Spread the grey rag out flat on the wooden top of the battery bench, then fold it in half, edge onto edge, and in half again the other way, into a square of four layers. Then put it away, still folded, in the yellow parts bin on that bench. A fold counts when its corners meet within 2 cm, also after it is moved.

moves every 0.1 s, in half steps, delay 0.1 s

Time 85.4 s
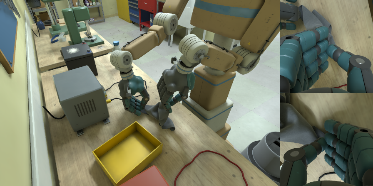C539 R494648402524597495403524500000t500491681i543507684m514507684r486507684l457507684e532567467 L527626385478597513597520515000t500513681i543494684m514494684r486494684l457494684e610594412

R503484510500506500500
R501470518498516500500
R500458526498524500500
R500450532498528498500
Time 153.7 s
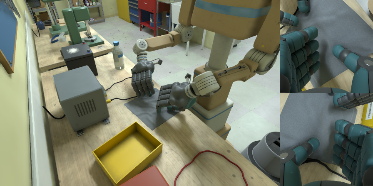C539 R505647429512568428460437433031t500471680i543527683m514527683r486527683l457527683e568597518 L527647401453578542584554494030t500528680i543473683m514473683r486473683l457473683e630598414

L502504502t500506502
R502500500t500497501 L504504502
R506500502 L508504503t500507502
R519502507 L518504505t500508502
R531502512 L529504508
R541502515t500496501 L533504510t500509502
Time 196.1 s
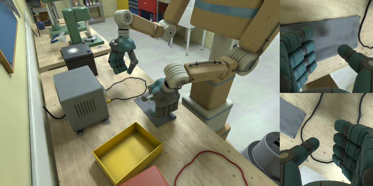C539 R475622451495597474413509549030t500471680i543526683m514526683r486526683l457526683e540590513 L514643400477588541456453577050t500539680i543464684m514464684r486464684l457464684e606592406

L504508500
hold
L502498500
hold
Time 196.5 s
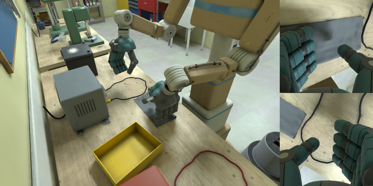C539 R475622451495597474413509549030t500471680i543526683m514526683r486526683l457526683e540590513 L514646400477589540456454577050t500539680i543464684m514464684r486464684l457464684e606592407

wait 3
L502496498i500500499
hold
L502498500
hold
hold
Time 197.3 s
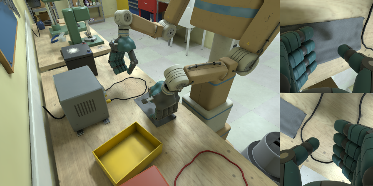C539 R475622451496597474413509549030t500471680i543526683m514526683r486526683l457526683e540590513 L514646399477589540456454577050t500539680i543464684m514464684r486464684l457464684e606592406

hold
L502500500
L502502500
L502504500
L504496500
Li500499500
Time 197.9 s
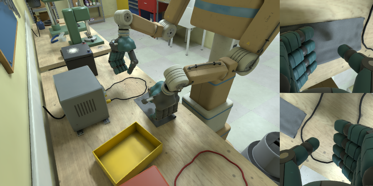C539 R475622451495597474413509549030t500471680i543526683m514526683r486526683l457526683e540590513 L514646399477589540456454577049t500539680i543464683m514464683r486464683l457464683e606592406

hold
L502498500
hold
hold
L504500500500502500500
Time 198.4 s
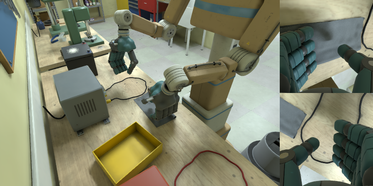C539 R475622451495597474413509549030t500471680i543526683m514526683r486526683l457526683e539590513 L514646399477589540456454577050t500539680i543464684m514464684r486464684l457464684e606592406

L504502500
L506502494
L509502487498500500500
L512502475494500496500m500499500r500499500l500499500
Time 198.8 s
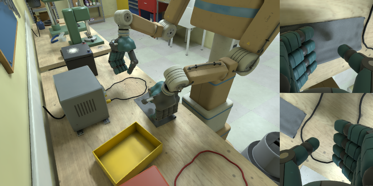C539 R475622451496597474413509549030t500471680i543526683m514526683r486526683l457526683e540590513 L514646399477589540456454577049t500539680i543465684m514465684r486465684l457465684e606592406

L517504465489500493500
L521504456485500491500
L522504452481500489500i500498500m500498500r500498500l500498500
L522506452479500488500
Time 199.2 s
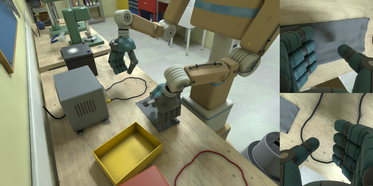C539 R475622451496597474413509549030t500471680i543526683m514526683r486526683l457526683e539590513 L517647391482593532454463581048t500539680i543465683m514465683r486465683l457465683e606592404

L522506452477500488500i500497500
L522506452477500486500m500498500r500497500l500497500
L521506454477500486500m500497501
L519506460477500488500r500498501l500498501
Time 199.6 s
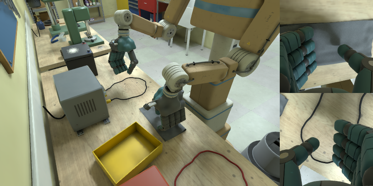C539 R475622451495597474413509549030t500471680i543526683m514526683r486526683l457526683e539590513 L521648382489598518452479585049t500539680i543464683m514464683r486464683l457464683e604591403

L517506467479500488500i500498501
L514506477483500489500m500499501
L509504487487500493500
L506502496492500497500l500501500
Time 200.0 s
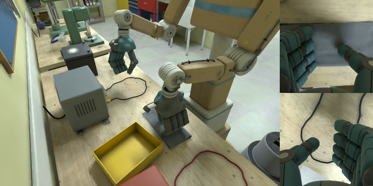C539 R475622451495597474413509549030t500471680i543526683m514526683r486526683l457526683e540590513 L524649374499600503451497587051t500539680i543463684m514463684r486463684l457463684e602590404

Li500499500
Li500501500r500501500
Lm500501500
hold
L504494500
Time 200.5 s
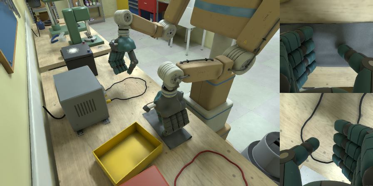C539 R475622451496597474413509549030t500471680i543526683m514526683r486526683l457526683e540590513 L524650374499600500451500587051t500539680i543463684m514463684r486463684l457463684e601590406

L504488500
L502488504
L500494506500502498500
L500502506
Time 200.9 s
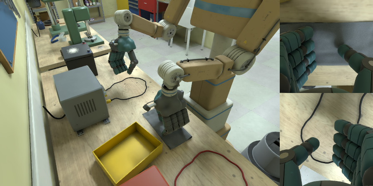C539 R475622451495597474413509549030t500471680i543526683m514526683r486526683l457526683e540590513 L524648374500600500451500587051t500539680i543463684m514463684r486463684l457463684e601590406

L500506502
hold
hold
hold
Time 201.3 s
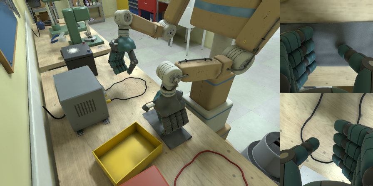C539 R475622451495597474413509549030t500471680i543526683m514526683r486526683l457526683e540590513 L524650374501600500451500587050t500539680i543463684m514463684r486463684l457463684e601590406

Lt500497500i500504500m500504500r500504500l500504500
L502500502t500495500i500506500m500506500r500506500l500506500
L502504502
L504506500t500495500i500506500m500506500r500506500l500506500
L506508500t500495500i500506500m500506500r500506500l500506500
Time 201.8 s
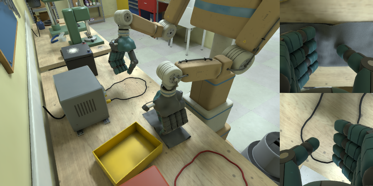C539 R475622451495597474413509549030t500471680i543526683m514526683r486526683l457526683e540590513 L523650375500600500451500587043t500537680i543468684m514468684r486468684l457468684e601590406

L506506500t500495500i500506500m500506500r500506500l500506500
Lt500495500i500506500m500506500r500506500l500506500
Lt500495500i500506500m500506500r500506500l500506500
Lt500495500i500506500m500506500r500506500l500506500
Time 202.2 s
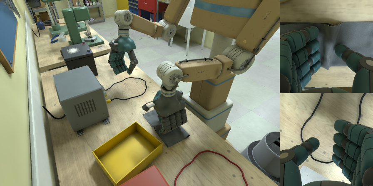C539 R475622451496597474413509549030t500471680i543526683m514526683r486526683l457526683e539590513 L523650375500600500451500587032t500533680i543475684m514475684r486475684l457475684e601590406

Lt500495500i500506500m500506500r500506500l500506500
Li500506500m500506500r500506500l500506500
Lt500496500i500505500m500505500r500505500l500505500
Lt500496500i500505500m500505500r500505500l500505500
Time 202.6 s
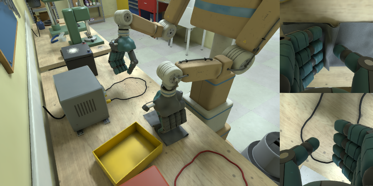C539 R475622451495597474413509549030t500471680i543526683m514526683r486526683l457526683e539590513 L523650374500600500451500587021t500529680i543482684m514482684r486482684l457482684e601590406

L506504502t500496500i500505500m500505500r500505500l500505500
Lt500496501i500505500m500505500r500505500l500505500
Lt500496501i500505500m500505500r500505500l500505500
L506506500t500496500i500505500m500505500r500505500l500505500
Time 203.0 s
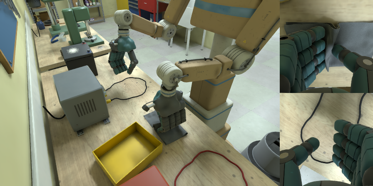C539 R475622451496597474413509549030t500471680i543526683m514526683r486526683l457526683e539590513 L523650375500600500451500587012t500525680i543487684m514487684r486487684l457487684e601590406

L506506500t500495500i500505500m500505500r500505500l500505500
Lt500495500i500505500m500505500r500505500l500505500
Lt500495500i500505500m500505500r500505500l500505500
Lt500495500i500505500m500505500r500505500l500505500
